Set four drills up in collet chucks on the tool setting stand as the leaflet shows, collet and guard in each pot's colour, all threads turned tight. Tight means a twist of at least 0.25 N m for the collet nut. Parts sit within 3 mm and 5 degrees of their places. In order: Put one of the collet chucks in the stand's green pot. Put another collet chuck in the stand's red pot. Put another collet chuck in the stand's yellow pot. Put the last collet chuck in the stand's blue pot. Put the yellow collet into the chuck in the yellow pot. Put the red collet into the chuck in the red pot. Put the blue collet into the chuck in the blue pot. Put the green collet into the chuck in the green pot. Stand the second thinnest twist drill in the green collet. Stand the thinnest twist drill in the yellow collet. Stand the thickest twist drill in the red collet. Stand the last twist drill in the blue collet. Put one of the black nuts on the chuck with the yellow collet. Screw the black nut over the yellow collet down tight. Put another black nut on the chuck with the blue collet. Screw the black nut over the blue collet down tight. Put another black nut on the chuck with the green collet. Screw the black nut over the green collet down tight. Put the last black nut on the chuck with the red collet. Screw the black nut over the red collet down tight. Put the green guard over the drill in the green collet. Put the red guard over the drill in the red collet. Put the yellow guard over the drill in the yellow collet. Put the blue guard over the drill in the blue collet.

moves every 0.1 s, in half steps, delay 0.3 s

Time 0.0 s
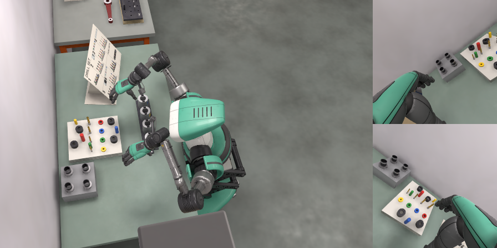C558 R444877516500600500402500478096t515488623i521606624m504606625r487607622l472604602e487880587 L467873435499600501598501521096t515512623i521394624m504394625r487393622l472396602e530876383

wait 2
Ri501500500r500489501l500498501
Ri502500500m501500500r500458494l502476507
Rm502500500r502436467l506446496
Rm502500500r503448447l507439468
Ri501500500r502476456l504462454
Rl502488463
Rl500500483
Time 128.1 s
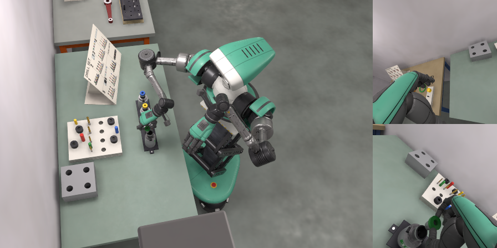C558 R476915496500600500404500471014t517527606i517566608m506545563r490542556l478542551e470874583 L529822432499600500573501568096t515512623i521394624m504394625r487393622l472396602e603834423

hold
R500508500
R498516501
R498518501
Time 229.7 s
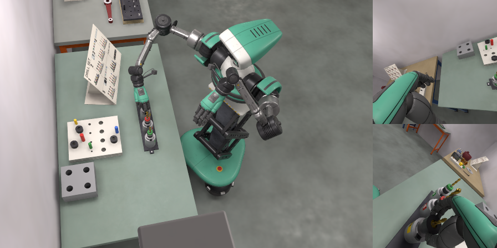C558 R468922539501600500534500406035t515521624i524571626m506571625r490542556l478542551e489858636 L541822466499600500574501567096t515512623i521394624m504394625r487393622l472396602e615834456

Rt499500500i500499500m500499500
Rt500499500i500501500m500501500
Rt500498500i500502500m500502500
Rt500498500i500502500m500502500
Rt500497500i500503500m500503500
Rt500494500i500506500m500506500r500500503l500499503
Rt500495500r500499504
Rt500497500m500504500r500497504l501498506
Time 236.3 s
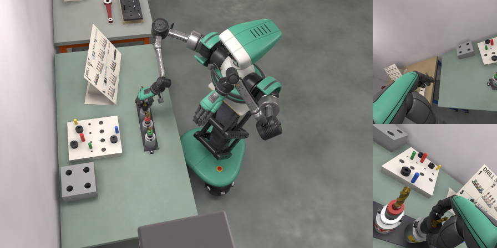C558 R468923540500600499400500498033t512522624i525570626m506570625r491541557l479541552e485855624 L541822466499600500574501567096t515512623i521394624m504394625r487393622l472396602e615834456

R500502500500540500500
R500502500502532499500
R500502500502528499500t515541482i494475491r500501500
R500502500500524500500
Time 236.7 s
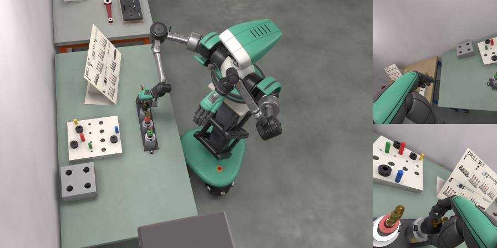C558 R469923540500600499405500530032t510523624i527569625m505570625r490542556l478542551e483854615 L541822465499600500574501567096t515512623i521394624m504394625r487393622l472396602e615834456

R500502500500522500500t517542482
R500502500500520500500
R500502500500518500500t519542482
R500502500500516500500
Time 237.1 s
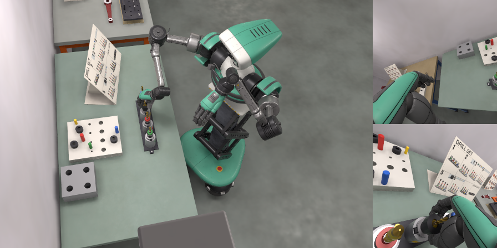C558 R469923540500600500413500550032t508523623i526569625m505570625r490542556l478542551e482854609 L541822465499600500574501567096t515512623i521394624m504394625r487393622l472396602e615834456

hold
R500502500501506497500t520542481i494474491
hold
R499502498500502500500t521542481
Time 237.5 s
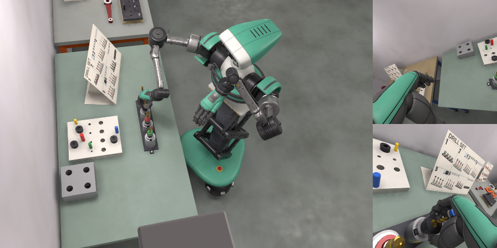C558 R469923540499600500420500560032t508523623i526569625m506569625r490543556l478542551e482855606 L541822466499600500574501567096t515512623i521394624m504394625r487393622l472396602e615834456

Ri497472490m500486494
R494502494
hold
Rt512532488i498478493m500491496
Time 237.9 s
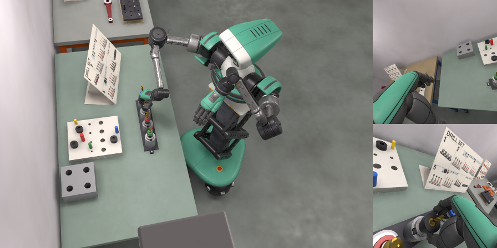C558 R469923540500600500421500561030t513524624i522571626m505565624r490543556l478542551e482855606 L541822466499600500574501567096t515512623i521394624m504394625r487393622l472396602e615834456

Rt505512498i499492499m500497499
Rt500499500i500501500m500501500
Ri500501500
Rt502499500i500502500m500502500
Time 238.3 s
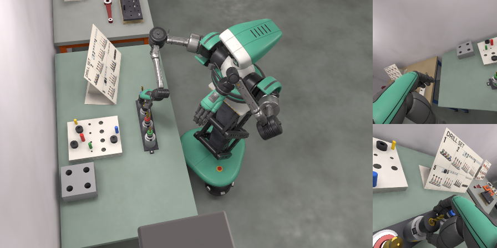C558 R469923540500600500421500561030t513523624i523572626m505565623r490543556l478542551e482855606 L541822466499600500574501567096t515512623i521394624m504394625r487393622l472396602e615834456

Rt502499500i500502500m500502500
Rt502495499i500505499m500505500r500499501l500499501
Rt502490499i500509499m501512500r500497503
Rt502491500i501506499m502514500r500498506l501498505
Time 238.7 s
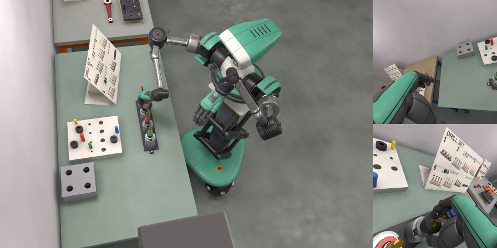C558 R469924540500600500421500562037t513520624i523574626m504569624r490543556l478542551e482855606 L541822465499600500574501567096t515512623i521394624m504394625r487393622l472396602e615834456

Rt501496501i501502500m502509501r500499504l500499504
Rt500501501m501501501r500500503
Rr500500502l501499503
Rr500500502l501499503
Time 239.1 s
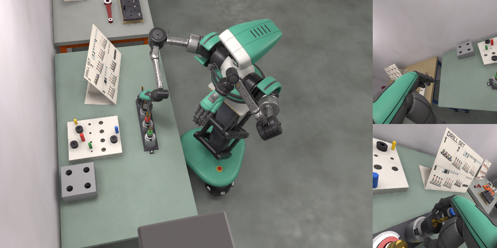C558 R469924539500600500421500562056t515511624i523581625m506582624r490540560l479540554e482855606 L541822465499600500574501567096t515512623i521394624m504394625r487393622l472396602e615834456

Rr500500502
Rr500500502l500500502
R500496500r500500502
R500476500r500500502
R500454500e506476506
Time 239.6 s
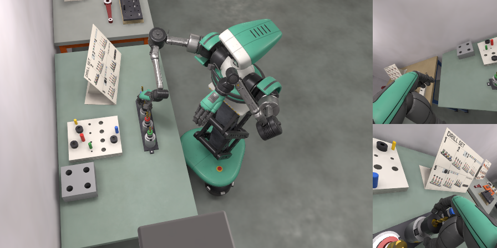C558 R469924540500600500421500562053t515513624i524580625m506581625r490540564l479539558e482855606 L541822465499600500574501567096t515512623i521394624m504394625r487393622l472396602e615834456

R500438500e508456502
R501432502e510452506
R499438498500498500500e510458506
R493456492500494500500e509466500
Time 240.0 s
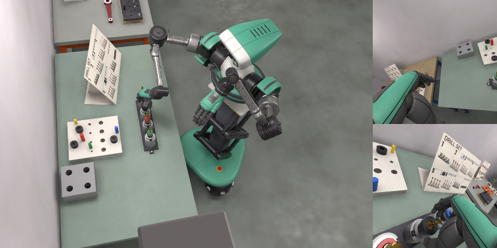C558 R468917540500600500421500562053t515513624i524580625m506581625r490540566l479539559e482852607 L541822465499600500574501567096t515512623i521394624m504394625r487393622l472396602e615834456

R477478476500484500500e506478490
R461500460502474499500
R453514449500468500500
R448524444500464500500
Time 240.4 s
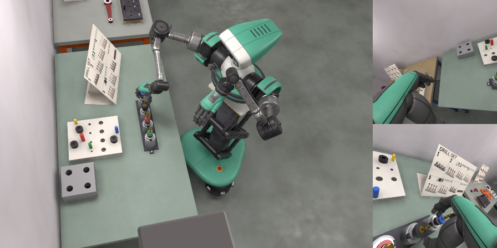C558 R467905538500600500419500559053t515513624i524580625m506581625r490540566l479539559e484843607 L541822466499600500574501567096t515512623i521394624m504394625r487393622l472396602e615833456

R445528444500462500500
R448528444498462501500
R448530444498462501500
R448532444498462501500
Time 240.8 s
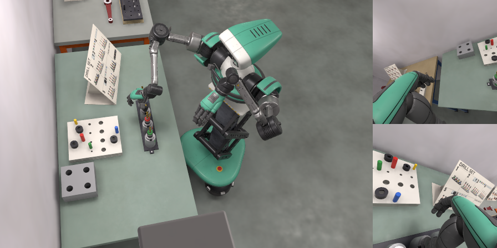C558 R457909527501600501407501537053t515513624i524580625m506581625r490540566l479539559e484843602 L541822465499600500574501567096t515512623i521394624m504394625r487393622l472396602e615834456

R448534444498464501500
R449534446498464501500
R448534444497462502500
R448532444497462502500
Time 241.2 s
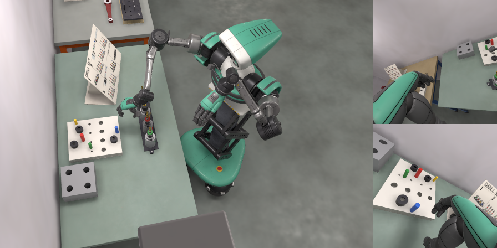C558 R446915515501600501400501510053t515513624i524580625m506581625r490540566l479539559e483847596 L541822465499600500574501567096t515512623i521394624m504394625r487393622l472396602e615834456

R449532446498464501500
R451532450499464503500
R460528458499470503500
R472520470497480502500
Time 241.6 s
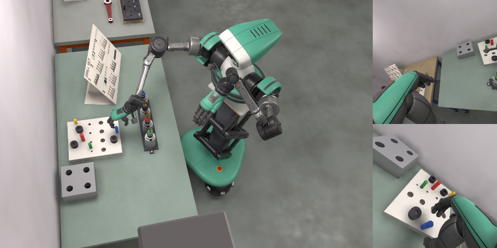C558 R434922502501600501402501482053t515513624i524580625m506581625r490540566l479539559e484853588 L541822465499600500574501567096t515512623i521394624m504394625r487393622l472396602e615834456

R487510485497490502500
R495504496498496501500
hold
hold
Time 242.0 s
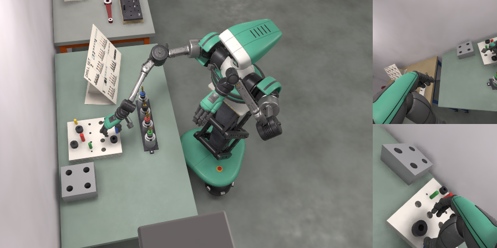C558 R427927494500600500407500464053t515513624i524580625m506581625r490540566l479539559e485860580 L541822465499600500574501567096t515512623i521394624m504394625r487393622l472396602e615834456

R503514501
R503530501
R500544500
R500552500
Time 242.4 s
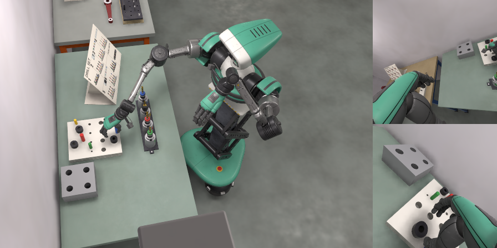C558 R426928494500600500407500463053t515513624i524580625m506581625r490540566l479539559e485861579 L541822465499600500574501567096t515512623i521394624m504394625r487393622l472396602e615834456

R501548502
R501538502
R502528499
R500520500
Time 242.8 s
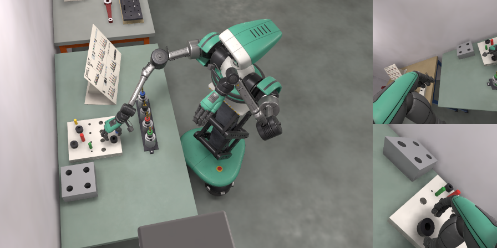C558 R427938494500600500407500463053t515513624i524580625m506581625r490540566l479539559e486865578 L541822465499600500574501567096t515512623i521394624m504394625r487393622l472396602e615834456

R500510500
hold
hold
Rt500503500i500497500m500497500
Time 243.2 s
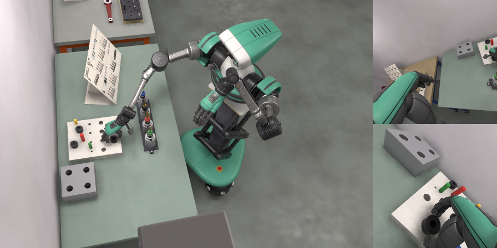C558 R427944494500600500407500463053t515513624i524580625m506581625r490540566l479539559e487868576 L541822465499600500574501567096t515512623i521394624m504394625r487393622l472396602e615834456

Rt500505500i500495500m500495500
Ri500495500m500495500
Rt500504500i500495500m500495500
Rt500504500i500495500m500495500
Rt500504500i500495500m500495500
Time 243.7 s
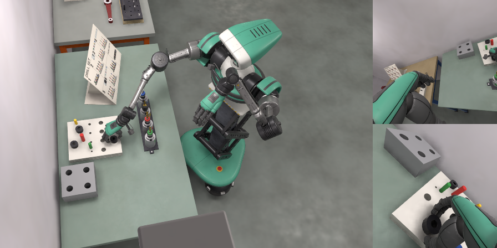C558 R427944494500600500407500463046t515516624i524577625m506577625r490540566l479539559e487869576 L541822465499600500574501567096t515512623i521394624m504394625r487393622l472396602e615834456

Rt500504500i500495500m500495500
Rt500503500i500498500m500499500
Rt501510498i499496499m500497498r500500498l500500498
Rt502517496i499493498m500494497r500500497l501500497
Rt502518496m500493497
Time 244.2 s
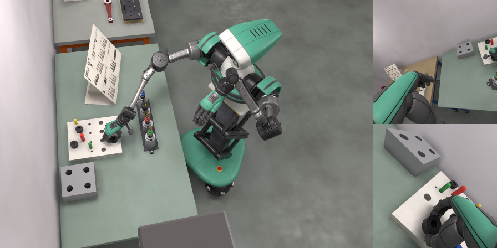C558 R427944494500600500407500463038t515519625i524571626m506571626r490540566l479539559e487869576 L541822465499600500574501567096t515512623i521394624m504394625r487393622l472396602e615834456

Rt501517496i499490498m500491498r500500497l501501497
Rr500500497
Rl500500498
Rr500500497l500500498
R500496500
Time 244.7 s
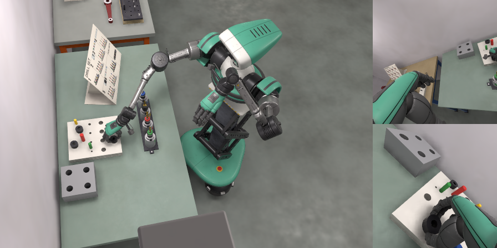C558 R427944494500600500407500463035t515522624i524572625m506571625r490540563l479539556e487869576 L541822465499600500574501567096t515512623i521394624m504394625r487393622l472396602e615834456

R501478502r500501497l500501498
R502454503
R503426510500498500500
R510406517r500501499l500501499
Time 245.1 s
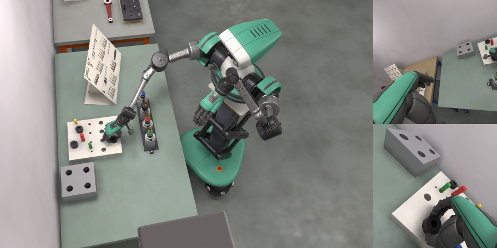C558 R427944494500600500407500463035t515521624i524571625m506571625r490540559l479540554e487869576 L541822465499600500574501567096t515512623i521394624m504394625r487393622l472396602e615834456

R518400531500498500500
R526406545500496500500
R533416559r499501499l500501499
R539428570501498497500
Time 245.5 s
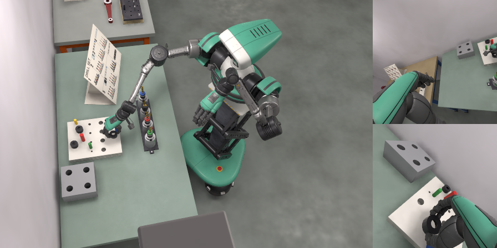C558 R428929496500600500408499462035t515521624i524571625m506571625r490541557l478541552e484861582 L541822465499600501574501567096t515512623i521394624m504394625r487393622l472396602e615834456

R544440578501498497500
R547452584501496497500e509476598
R550464589
R552472592
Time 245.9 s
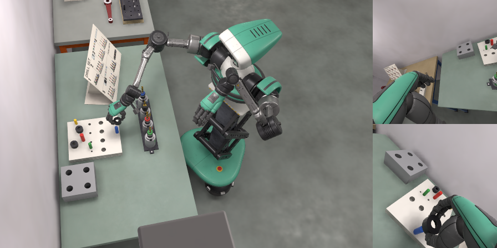C558 R434911508499600499408499460035t515521624i524571625m506571625r490542556l478542551e482851600 L541822465499600501574501567096t515512623i521394624m504394625r487393622l472396602e615834456

R552476592502496499500
R553480594
R553484594
R550484593503498496500
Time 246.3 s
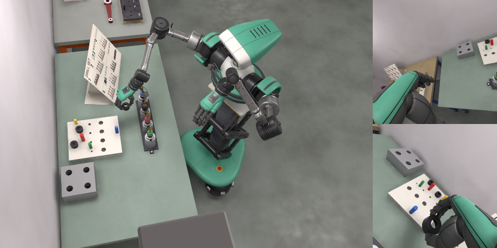C558 R445903527499600499409499459035t515521624i524571625m506571625r490542556l478542551e485849622 L541822465499600501574501567096t515512623i521394624m504394625r487393622l472396602e615834456

R549488587503496496500
R544494578
R533502559502498499500
R522508538
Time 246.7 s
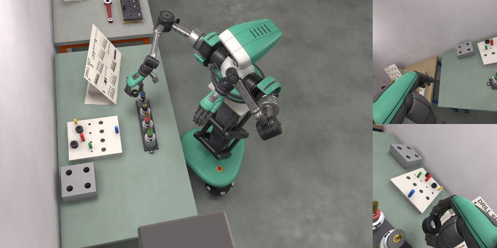C558 R456899547499600499410499457035t515521624i524571625m506571625r490542556l478542551e493856643 L541822465499600501574501567096t515512623i521394624m504394625r487393622l472396602e615834456

R511506519
hold
hold
hold
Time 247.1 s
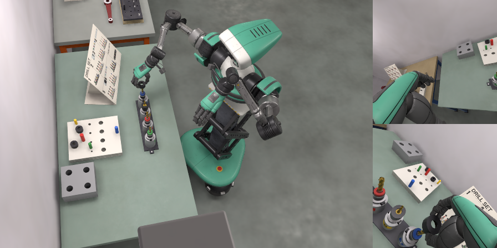C558 R463899560499600499411499455035t515521624i524571625m506571625r490542556l478542551e502865655 L541822466499600500574501567096t515512623i521394624m504394625r487393622l472396602e615834456

R498510501
R498520501t503517496r500501499
R499524503
R501524502
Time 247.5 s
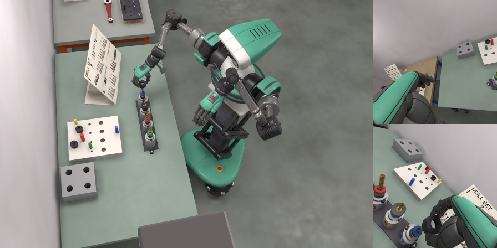C558 R464900561500600500411500455035t515521624i524571625m506571625r490542556l478542551e503865656 L541822465499600500574501567096t515512623i521394624m504394625r487393622l472396602e615834456

R501526502
R501534502
R501544502
R500550500
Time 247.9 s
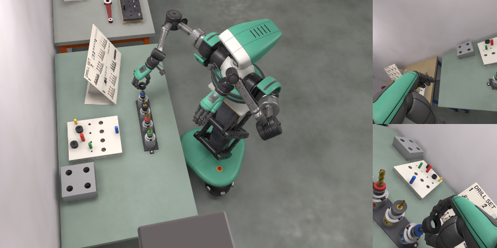C558 R463905561500600500411500455035t516521624i524571625m506571625r490543556l478542551e504866656 L541822465499600500574501567096t515512623i521394624m504394625r487393622l472396602e615834456

R500546500t500517497
R500536500
R500528500
R500518500
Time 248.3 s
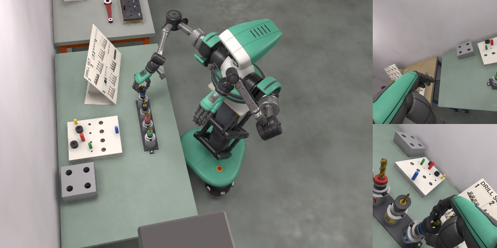C558 R463914562500600500411500455035t516521624i524571625m506571625r490543556l478542551e504867657 L541822465499600500574501567096t515512623i521394624m504394625r487393622l472396602e615834456

R501508502
hold
hold
R500502500500526500500
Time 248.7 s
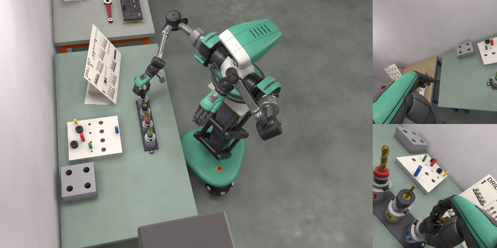C558 R463921562500600500411500455035t515521625i524571625m506571625r490543556l478542551e504867657 L541822465499600500574501567096t515512623i521394624m504394625r487393622l472396602e615834456

R502504499500558500500t502516496i499492498m500493498
R502504499502584499500t502515497e440464435
R502504499502600499500t503514497e433450409 Le500498500
R502502499500608500500
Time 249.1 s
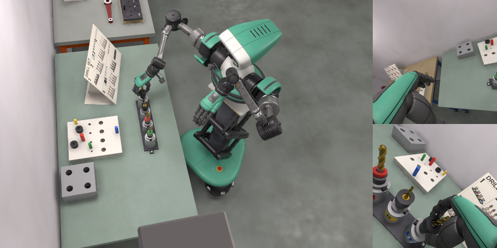C558 R463921562500600500408500462035t514521625i524571625m506571625r490543556l478542551e503867656 L541822466499600500574501567096t515512623i521394624m504394625r487393622l472396602e615834456

R500502500503612501500i499493499
R500502500502612499500t503513497e459470395
R502502499502610499500m499494498
R501502497502610499500
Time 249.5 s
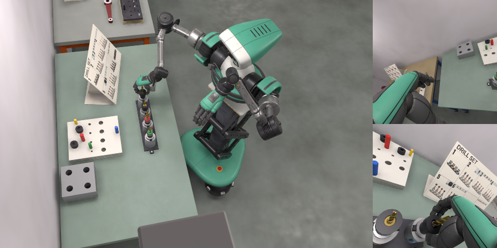C558 R463921562500600499405501531035t514521624i524571625m507571625r490543556l478542551e491858639 L541822465499600500574501567096t515512623i521394624m504394625r487393622l472396602e615834456

R501502497502610499500e488488433
R500502500502610499500
R500502500500610500500
R499502498500610500500e496512484
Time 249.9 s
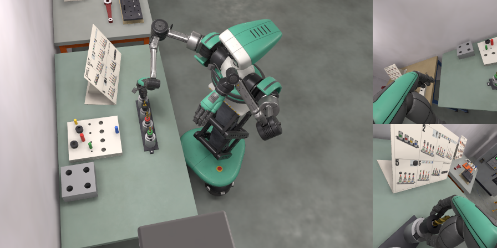C558 R463921561500600499459501591035t514521624i524571626m506571625r490543556l478542551e484854620 L541822465499600500574501567096t515512623i521394624m504394625r487393622l472396602e615834456

R500502500500610500500
R500502500499610498500
R500502500499610498500
R500502500500612500500e506506540
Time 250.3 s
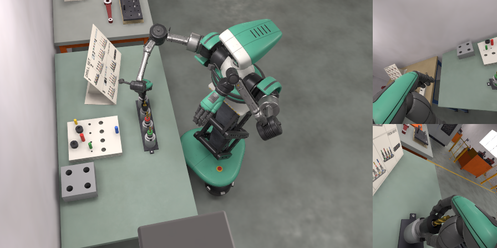C558 R463921561499600500539500592035t515521624i524571626m506571625r490543556l478542551e482854612 L541822465499600500574501567096t515512623i521394624m504394625r487393622l472396602e615834456

R500502500498612501500
R498502501498610501500
R499502503498610501500
R498502501498612501500
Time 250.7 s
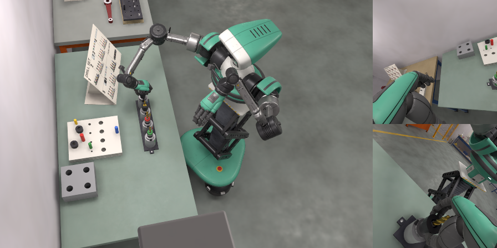C558 R463921561500600501594500534035t515521624i524571626m506571625r490543556l478542551e483857617 L541822465499600500574501567096t515512623i521394624m504394625r487393622l472396602e615833456

R498502501497612499500
R499502503497610499500
R501502502498608501500
R500502500498592501500
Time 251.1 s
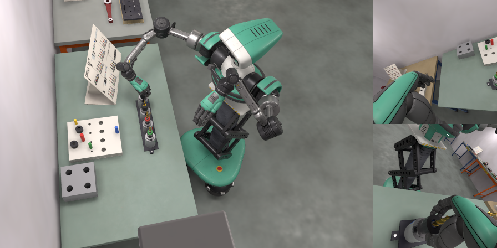C558 R463921561499600501589501454035t515521624i524571626m506571625r490543556l478542551e488859634 L541822465499600501574501567096t515512623i521394624m504394625r487393622l472396602e616833456

R500502500498572501500t503513498i498492498m501494499e541522548
R500500500498542501500
hold
hold
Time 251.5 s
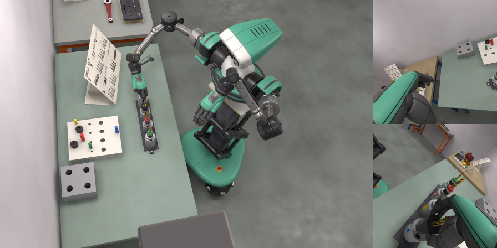C558 R463921561500600501532500405035t514521624i524571626m505571625r490543556l478542551e499863651 L541822466499600500574501567096t515512623i521394624m504394625r487393622l472396602e616833456

hold
R501502502t502510499i499495499m500496499
Rt501503500i500498500m500499500
Rt500499500i500501500m500501500
